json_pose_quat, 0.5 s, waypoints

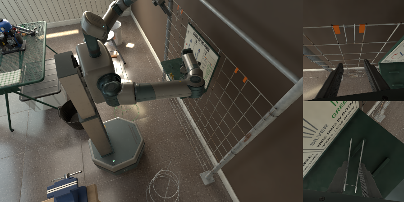R 676 -96 973, 19 -6 -98, -88 -45 -15, 31. L 708 381 1277, 59 -7 -80, -1 -100 8, 55. Base. Camera 17 -855 1959, 25 55 -80, 92 -40 1
{"right": {"position": [0.676, -0.096, 0.973], "rotation": [0.025, -0.845, 0.525, -0.099], "gripper": 0.031}, "left": {"position": [0.708, 0.381, 1.277], "rotation": [0.039, 0.949, 0.007, 0.312], "gripper": 0.055}, "base": [0.000, 0.000, 0.000]}

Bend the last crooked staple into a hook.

{"right": {"position": [0.676, -0.097, 1.014], "gripper": 0.021}}
